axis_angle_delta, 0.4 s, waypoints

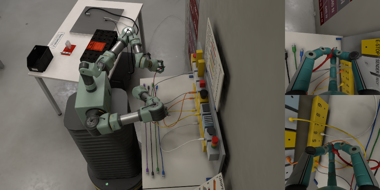R 459 -23 973, 67 -32 -67, -61 28 -74, 8, tips 0 -8 143, 13 5 145, -13 5 145. L 458 360 1019, 58 41 -70, 58 41 71, 8, tips 0 8 143, 13 -5 145, -13 -5 145. Base. Camera 447 -1100 2553, -7 62 -78, 99 -2 -11

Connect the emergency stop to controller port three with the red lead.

right position: 4.6 11.1 0.4; rotation: 0.01 -0.04 1.00 19.9; gripper: 0.0; thumb: 0.0 0.5 -0.3; index: -1.5 -0.6 -0.8; middle: 1.5 -0.5 -0.8
left position: 4.7 0.5 3.6; rotation: 0.01 -0.05 -1.00 20.1; gripper: 0.0; thumb: 0.0 -0.5 -0.3; index: -1.5 0.7 -0.8; middle: 1.5 0.6 -0.8
base: 0.0 0.0 0.0
